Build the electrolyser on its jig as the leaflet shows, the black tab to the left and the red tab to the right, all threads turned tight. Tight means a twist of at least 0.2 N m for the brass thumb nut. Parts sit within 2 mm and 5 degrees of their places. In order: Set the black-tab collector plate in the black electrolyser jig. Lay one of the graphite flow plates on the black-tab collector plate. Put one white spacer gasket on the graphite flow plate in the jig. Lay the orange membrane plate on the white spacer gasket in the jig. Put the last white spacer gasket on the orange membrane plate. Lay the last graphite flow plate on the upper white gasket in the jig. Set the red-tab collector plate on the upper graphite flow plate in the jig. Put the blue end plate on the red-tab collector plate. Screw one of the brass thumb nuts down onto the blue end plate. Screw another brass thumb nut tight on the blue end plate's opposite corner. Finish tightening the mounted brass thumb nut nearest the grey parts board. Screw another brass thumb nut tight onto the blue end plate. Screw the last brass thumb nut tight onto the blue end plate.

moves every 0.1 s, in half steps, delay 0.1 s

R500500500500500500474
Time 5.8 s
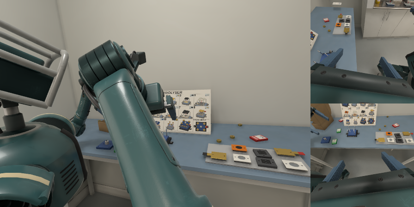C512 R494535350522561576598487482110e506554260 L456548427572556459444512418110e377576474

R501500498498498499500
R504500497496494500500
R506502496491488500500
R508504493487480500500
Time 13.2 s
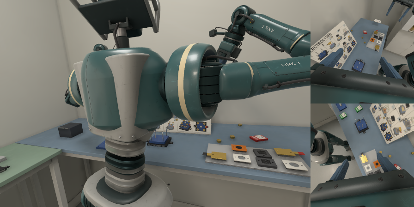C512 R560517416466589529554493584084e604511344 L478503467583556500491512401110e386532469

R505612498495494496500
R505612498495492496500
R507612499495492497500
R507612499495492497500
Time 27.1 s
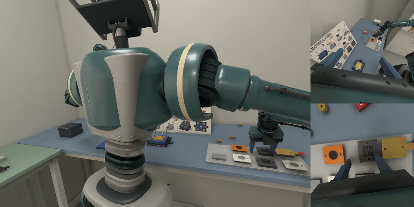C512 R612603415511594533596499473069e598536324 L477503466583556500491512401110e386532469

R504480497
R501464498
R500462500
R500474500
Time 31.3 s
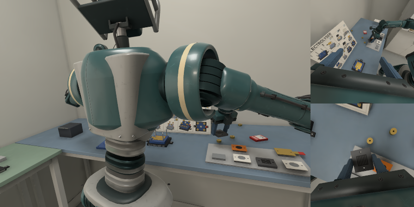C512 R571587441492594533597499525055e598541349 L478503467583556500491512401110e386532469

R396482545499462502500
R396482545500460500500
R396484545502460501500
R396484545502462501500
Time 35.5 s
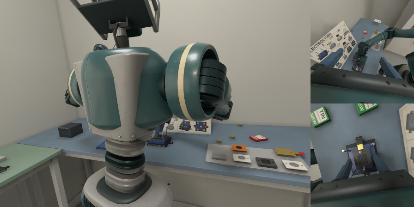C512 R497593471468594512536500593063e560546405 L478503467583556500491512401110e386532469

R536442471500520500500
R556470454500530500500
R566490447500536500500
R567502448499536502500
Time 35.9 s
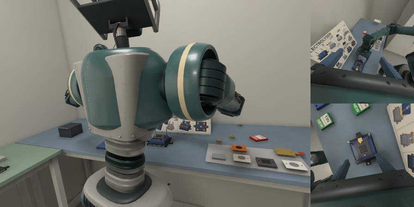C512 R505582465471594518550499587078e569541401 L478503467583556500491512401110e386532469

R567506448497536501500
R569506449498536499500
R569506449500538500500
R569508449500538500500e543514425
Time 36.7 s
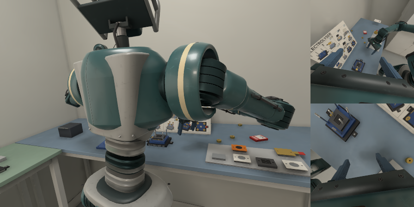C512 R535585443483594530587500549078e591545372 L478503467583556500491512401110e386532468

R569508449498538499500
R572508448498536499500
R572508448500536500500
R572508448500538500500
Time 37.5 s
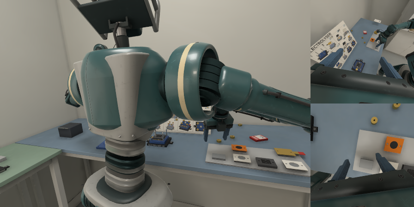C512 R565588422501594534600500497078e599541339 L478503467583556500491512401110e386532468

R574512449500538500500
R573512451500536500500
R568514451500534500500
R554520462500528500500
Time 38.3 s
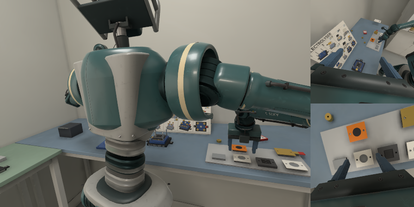C512 R585596407513594532592500461078e597532318 L478503467583556500491512401110e386532469

hold
R502512501500500500497
R504526502
R504530502
R502528501
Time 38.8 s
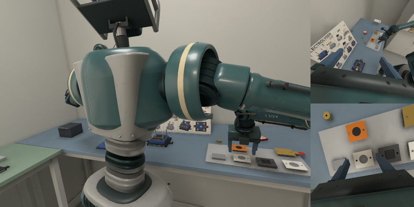C512 R586598407513594532592500461078e597533318 L478503467583556500491512401110e386532469

R500522500
R500518500
R500510500
hold
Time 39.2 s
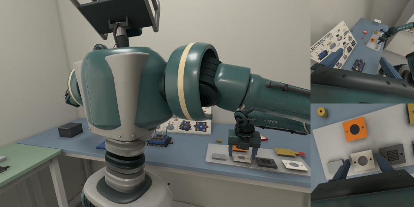C512 R586603408513594532592500461075e596535319 L478503467583556500491512401110e386532469

hold
R500500500498500499483
hold
hold
hold
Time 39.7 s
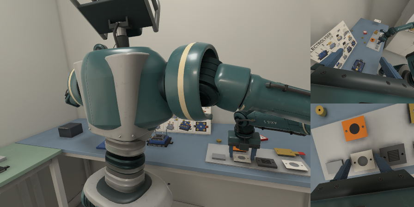C512 R586603408513594531592500461066e596536319 L478503467583556500491512401110e386532468

hold
hold
R500482500
R494464504
R470450521e509496522
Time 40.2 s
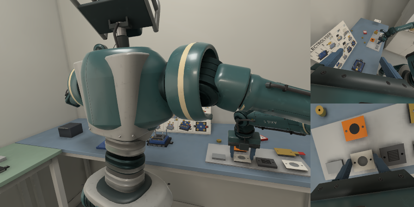C512 R586602407513594531592500461063e597535319 L478503467583556500491512401110e386532469

R441448538500498500500
R422452551
R412458557500498500500
R410464561
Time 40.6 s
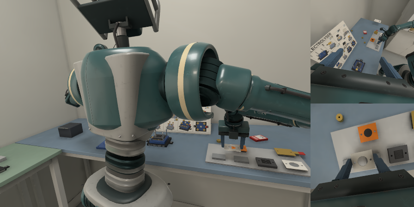C512 R576592414513594531592500462063e598538328 L478503467583556500491512401110e386532469

R409470563500498500500
R409476563
R409480564e470524626
R409482567500498500500e460518623
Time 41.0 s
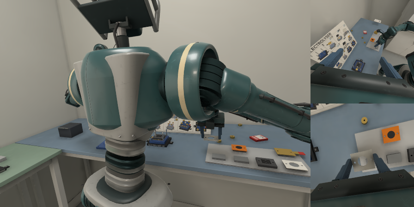C512 R557585427513594532593500463063e595547352 L478503467583556500491512401110e386532468

R409484567e449516618
R408486566e449498613
R408486566e449480609
R409486567e447466603
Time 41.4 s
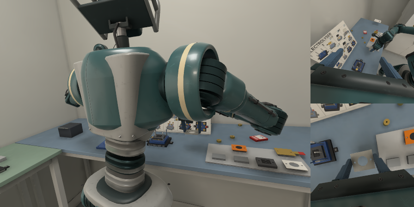C512 R538582441513594531593500463063e586550377 L478503467583556500491512401110e386532469

R411488568500498500500e440464595
R411494568e429476586
R410500570
R412508571
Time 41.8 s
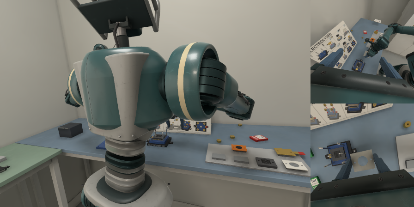C512 R519580455513594531593499464063e573543397 L478503467583556500491512401110e386532468

R417512571502498501500
R431520560
R449528544
R473534524
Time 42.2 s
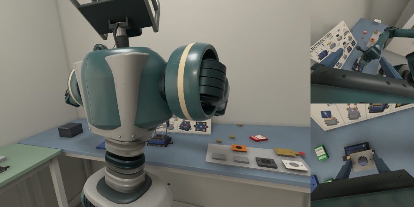C512 R502582469513594531593499464063e556542409 L478503467583556500491512401110e386532469

R489534508
R500522500
hold
hold
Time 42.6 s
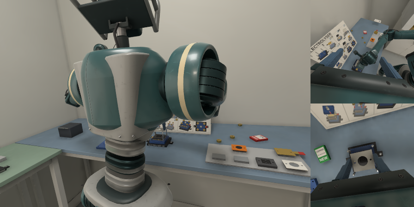C512 R498588472512594532594500465063e551544410 L478503467583556500491512401110e386532468

R500500500
hold
R500506500
R501512503500502500500
R501518503
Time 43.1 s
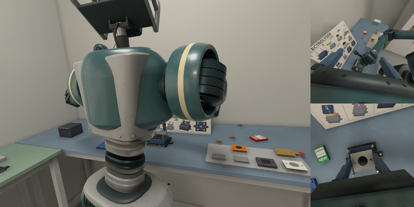C512 R498589472512594532594500465063e551544410 L478503467583556500491512401110e386532469

R500520500
R501528498
R502534501
R500530500
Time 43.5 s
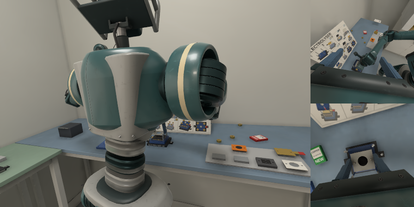C512 R498594472512594531593500464063e551546409 L478503467583556500491512401110e386532469

R500518500
R500508500
hold
hold
R500502500500500500510
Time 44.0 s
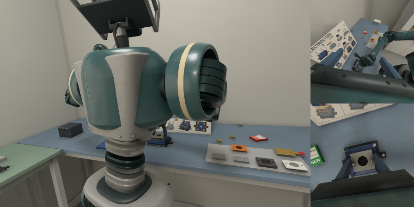C512 R498597472512594532593500464063e550547408 L478503467583556500491512401110e386532469

R500502500500500500508
hold
hold
R500490500
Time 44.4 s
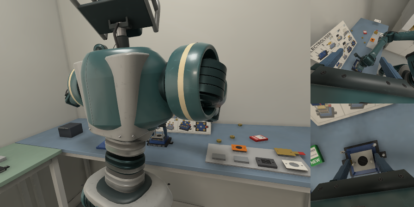C512 R498598472512594532593500464071e550548408 L478503467583556500491512401110e386532469

R500474500
R505450498500500500507
R512426493
R537428483
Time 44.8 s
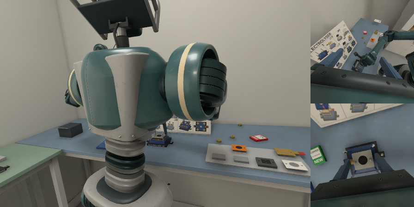C512 R498592472512594532593500464076e551545409 L478503467583556500491512401110e386532469

R569454467
R593480456
R601490452
R601494452
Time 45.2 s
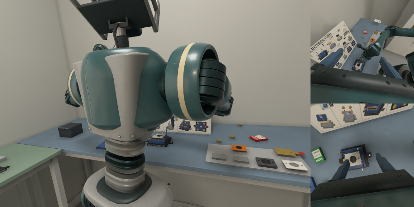C512 R511582466512594532593500464078e564542404 L478503467583556500491512401110e386532468

R601496453500502500500
R601500453
R601504453
R600506455497502501500
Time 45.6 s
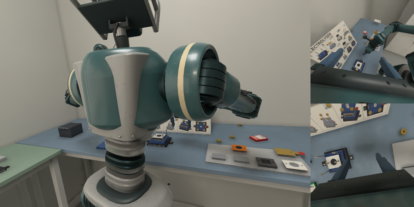C512 R532581456513594532593500463078e581541390 L478503467583556500491512401110e386532468

R602508456
R602508456
R602508456
R602508456500502500500
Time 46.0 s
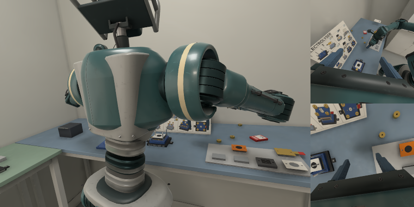C512 R553582447513594531593500463078e593540371 L478503467583556500491512401110e386532469

R600510455
R602514456
R601522458
R599528461500502500500
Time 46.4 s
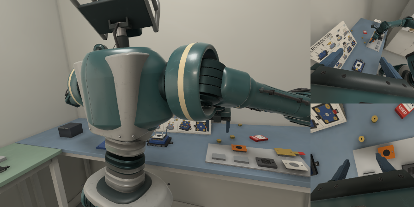C512 R574585438513594531592500462078e600537353 L478503467583556500491512401110e386532469

R593532465
R571538472
R538538485
R512532495501500498500
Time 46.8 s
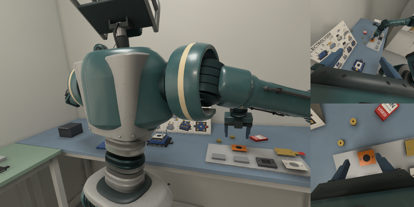C512 R593591430513594531592500461078e601535340 L478503466583556500491512401110e386532468

hold
hold
hold
R500512500500500500497
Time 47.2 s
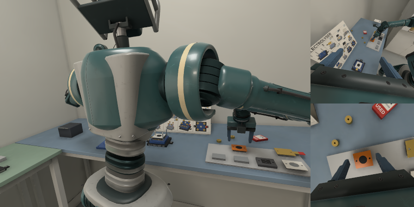C512 R595595430513594531592500461078e600536339 L478503467583556500491512401110e386532469

R498526499
R496532498
R498528499
R500522500
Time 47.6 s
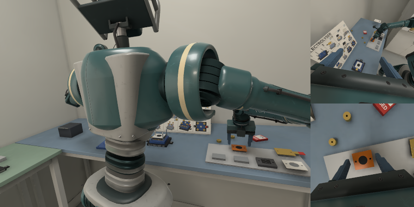C512 R594600429513594531592500462075e600538339 L478503467583556500491512401110e386532469

R500518500
hold
R500504500
hold
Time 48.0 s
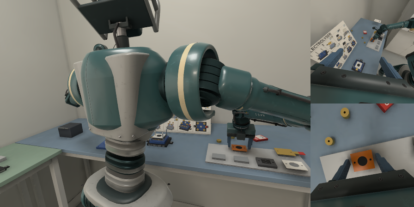C512 R594603429513594531592500461075e599539339 L478503467583556500491512401110e386532469

R500500500500500500483
hold
hold
hold
hold
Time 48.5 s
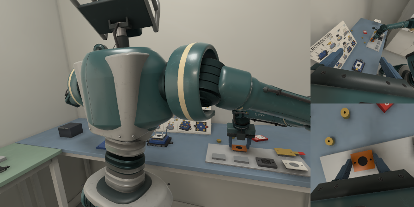C512 R594603429513594531592500461063e599539339 L478503467583556500491512401110e386532469

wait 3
R497484501
R492468503
R467454513
R438452523
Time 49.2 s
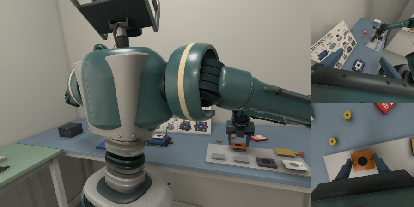C512 R593599430514594531592500461063e600538339 L478503467583556500491512401110e386532469

R411458532500498500500
R403466535e495508564
R399472538
R401472539
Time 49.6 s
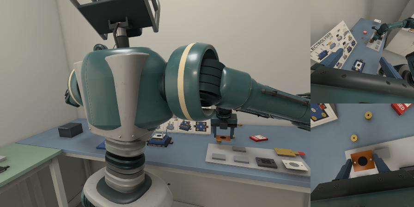C512 R575591436513594532592500462063e599539349 L478503467583556500491512401110e386532468

R399476542499498502500
R402476546
R403478548
R405478549
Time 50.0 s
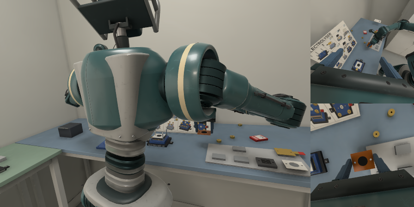C512 R554585445512594532593500462063e594542367 L478503467583556500491512401110e386532469

R403480548501498498500
R402482550
R402484550
R402488550
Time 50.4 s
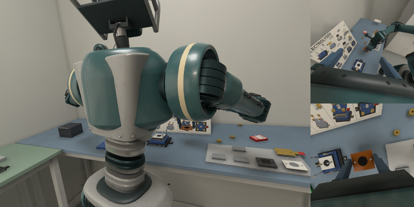C512 R534581456513594532593500463063e583544386 L478503467583556500491512401110e386532469

R401494548
R400500545500498500500
R400504545
R403508544
